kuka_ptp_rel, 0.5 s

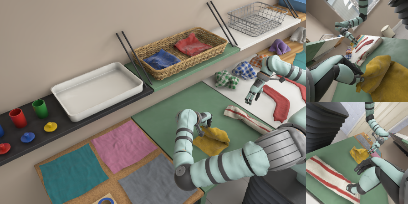R joints 32 48 -19 108 116 -102 -17, 426 -194 135, 0 0 -100, 1 100 0, 40, tips 12 13 104, 18 66 105, 3 66 105. L joints 40 45 -39 98 112 -62 -35, 462 83 102, 4 -32 -95, -11 94 -32, 0, tips 12 -31 106, 19 -40 105, 3 -39 106. Torso joints 236. Base. Camera -146 796 1028, 64 -42 -65, -58 -81 -4

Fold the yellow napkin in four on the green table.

R: GRIP(39.9)
L: PTP_REL {A1 -6.27, A2 -2.09, A3 4.90, A4 -6.63, A5 8.84, A6 -1.68, A7 -14.66}
